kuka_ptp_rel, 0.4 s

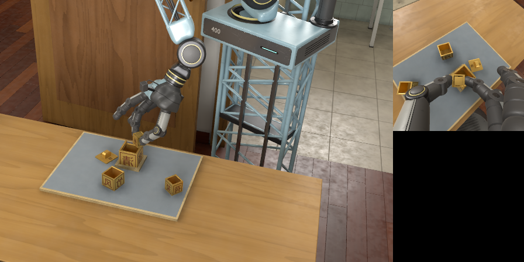R joints 33 51 43 142 48 -55 49, 577 -10 120, 50 -21 -84, -31 -95 6, 22, tips 0 -24 175, 30 95 176, 0 21 178, -30 96 176. Torso joints 613. Camera 1535 868 1005, -68 -48 -55, -62 78 7

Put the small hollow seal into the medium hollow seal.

PTP_REL {A1 -9.94, A2 2.67, A3 3.29, A4 -2.13, A5 7.91, A6 -5.47, A7 2.18}
GRIP(6.8)
SET_ring({ring_x 0.0, ring_y -1.4, ring_z 0.1})
